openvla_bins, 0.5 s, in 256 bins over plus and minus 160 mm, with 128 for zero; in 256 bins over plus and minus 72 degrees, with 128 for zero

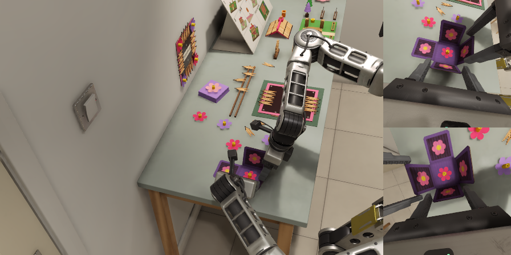R 230 120 1247, -16 62 77, 39 -67 63, 77. L 155 162 1221, 34 2 94, 92 23 -33, 76. Base. Camera 1056, -8 -71 -70

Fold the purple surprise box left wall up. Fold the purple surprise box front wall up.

81 132 161 127 130 126 169 128 128 128 128 128 128 169 128 128 128
